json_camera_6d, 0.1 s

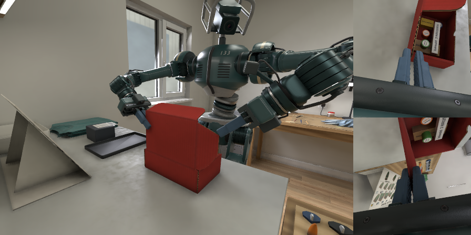R -98 26 579, 60 74 -31, 61 -18 77, 5. L 117 32 402, -63 51 59, 60 -16 78, 8. Base. Camera 1127, 2 -98 -22
{"right": {"position": [-0.098, 0.026, 0.579], "rotation": [-0.514, 0.654, 0.556, 0.610, -0.177, 0.772], "gripper": 0.005}, "left": {"position": [0.117, 0.032, 0.402], "rotation": [-0.496, -0.844, 0.206, 0.601, -0.163, 0.782], "gripper": 0.008}, "base": [0.000, 0.000, 0.000]}

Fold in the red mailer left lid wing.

{"right": {"position": [-0.098, 0.027, 0.579], "rotation": [-0.514, 0.653, 0.556, 0.612, -0.175, 0.771], "gripper": 0.000}, "left": {"position": [0.116, 0.042, 0.389], "rotation": [-0.496, -0.843, 0.207, 0.604, -0.164, 0.780], "gripper": 0.000}, "base": [0.000, 0.000, 0.000]}
